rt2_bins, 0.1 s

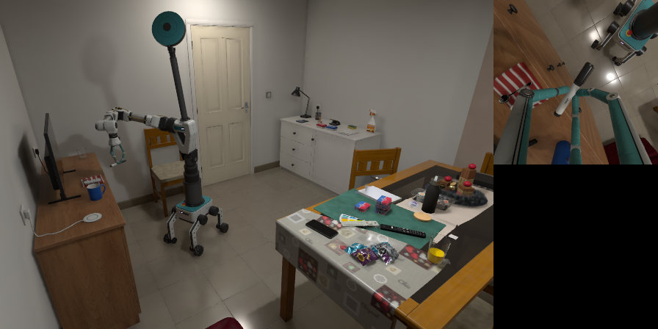R 532 -246 935, -1 0 -100, -6 100 0, 9, tips 0 -21 199, 5 3 199, -6 3 199. Base. Camera 1751 1639 1718, -79 -48 -37, -51 86 -1

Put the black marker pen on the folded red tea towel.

0 139 113 122 128 128 119 255 128 128 128 128 128 128 128 128 128 128 128 128
